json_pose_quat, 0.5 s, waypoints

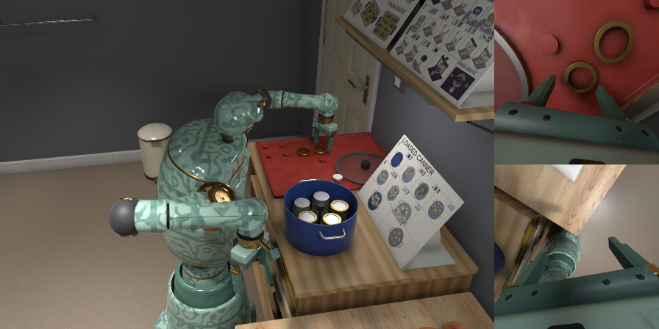R 229 -419 195, 0 0 -100, -48 -88 0, 110. L 468 547 45, -2 0 -100, -67 74 1, 73. Base. Camera 319 -1267 1100, -9 83 -54, 99 10 -1
{"right": {"position": [0.229, -0.419, 0.195], "rotation": [0.001, 0.969, -0.248, 0.002], "gripper": 0.110}, "left": {"position": [0.468, 0.547, 0.045], "rotation": [0.010, 0.361, -0.933, -0.003], "gripper": 0.073}, "base": [0.000, 0.000, 0.000]}

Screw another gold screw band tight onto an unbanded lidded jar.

{"left": {"position": [0.458, 0.547, 0.045], "rotation": [0.007, 0.355, -0.935, 0.000]}}
